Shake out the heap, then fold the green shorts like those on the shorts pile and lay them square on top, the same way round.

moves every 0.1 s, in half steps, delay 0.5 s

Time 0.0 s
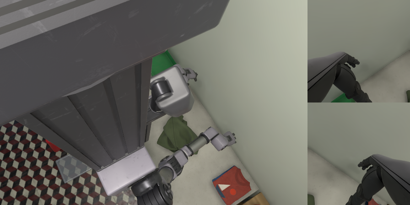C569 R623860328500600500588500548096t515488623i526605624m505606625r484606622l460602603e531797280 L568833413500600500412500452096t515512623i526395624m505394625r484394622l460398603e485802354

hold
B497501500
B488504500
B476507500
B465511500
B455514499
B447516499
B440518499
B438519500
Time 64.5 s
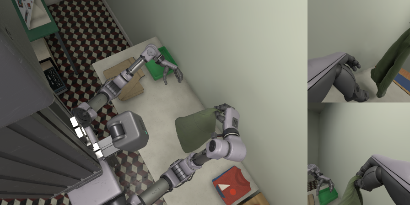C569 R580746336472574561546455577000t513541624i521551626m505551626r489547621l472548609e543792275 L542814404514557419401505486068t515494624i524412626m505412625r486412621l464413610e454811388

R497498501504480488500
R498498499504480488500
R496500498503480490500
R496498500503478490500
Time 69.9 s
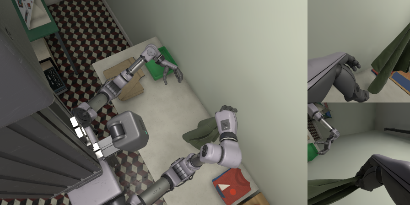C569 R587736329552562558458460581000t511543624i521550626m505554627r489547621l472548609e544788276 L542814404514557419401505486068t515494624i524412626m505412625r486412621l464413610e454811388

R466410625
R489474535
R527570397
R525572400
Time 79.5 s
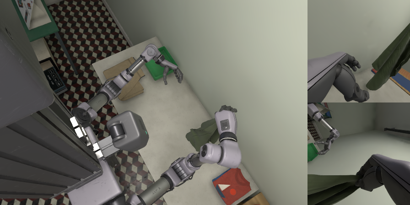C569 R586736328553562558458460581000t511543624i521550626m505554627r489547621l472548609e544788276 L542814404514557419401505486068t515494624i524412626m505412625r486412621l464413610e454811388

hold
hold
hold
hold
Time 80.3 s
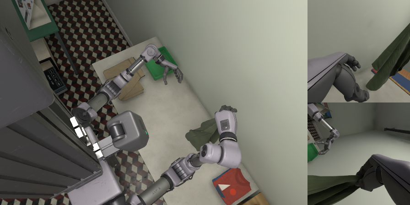C569 R586736328553562558458460581000t511543624i521550626m505554627r489547621l472548609e544788276 L542814404514557419401505486068t515494624i524412626m505412625r486412621l464413610e454811388

hold
hold
hold
hold
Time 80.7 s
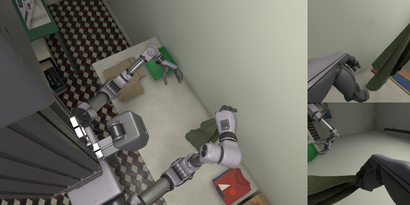C569 R586736328553562558458460581000t511543624i521550626m505554627r489547621l472548609e544788276 L542814404514557419401505486068t515494624i524412626m505412625r486412621l464413610e454811388

hold
hold
hold
hold
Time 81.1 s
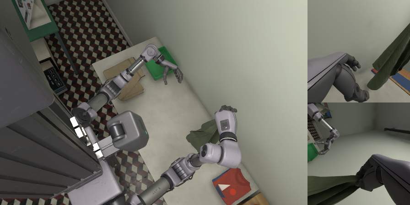C569 R586736328553562558458460581000t511543624i521550626m505554627r489547621l472548609e544788276 L542814404514557419401505486068t515494624i524412626m505412625r486412621l464413610e454811388

hold
hold
hold
hold
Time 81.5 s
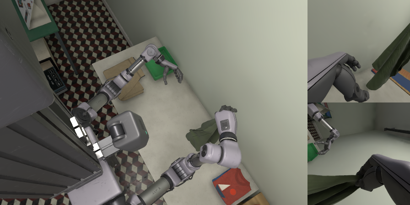C569 R586736328553562558458460581000t511543624i521550626m505554627r489547621l472548609e544788276 L542814404514557419401505486068t515494624i524412626m505412625r486412621l464413610e454811388

hold
hold
hold
hold
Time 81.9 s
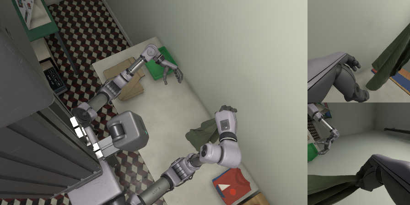C569 R586736328553562558458460581000t511543624i521550626m505554627r489547621l472548609e544788276 L542814404514557419401505486068t515494624i524412626m505412625r486412621l464413610e454811388

hold
L503500495t500499500r500501500
L512498468497498501500t500496500i500503500m500504500r500504500l500502500
L524498438493496501500t500495500i500505500m500505500r500505500l501503500
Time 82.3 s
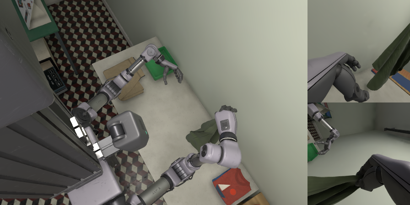C569 R586736328553562558458460581000t511543624i521550626m505554627r489547621l472548609e544788276 L542814404514557419401505486068t515494624i524412626m505412625r486412621l464413610e454811388

L529498423491496500500l500502499
L531498419491496500500t501488500i500505500m500503500l500499499
L530496421491496500500t500499500i500501500m500501500l499495499
L529496423491496500500l500499499
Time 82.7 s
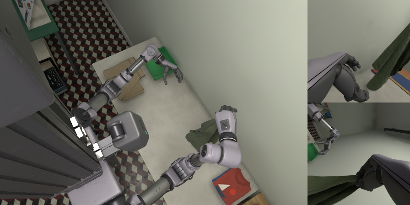C569 R586736328553562558458460581000t511543624i521550626m505554627r489547621l472548609e544788276 L543814404514557419401505486067t515494624i524412626m505412625r486412621l464413610e454811388

L530496421489496499500
L530498421489496499500
L529498423491494500500
L529498423491494500500
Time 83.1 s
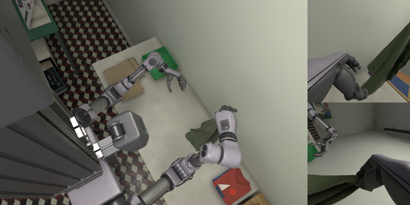C569 R586736328553562558458460581000t511543624i521550626m505554627r489547621l472548609e544788276 L548813389516553416401504483055t515487624i524417626m505417625r486417621l464417610e455818380

L529496423491496500500
L530496421491496500500
L531496419491496500500
L527498426493496501500
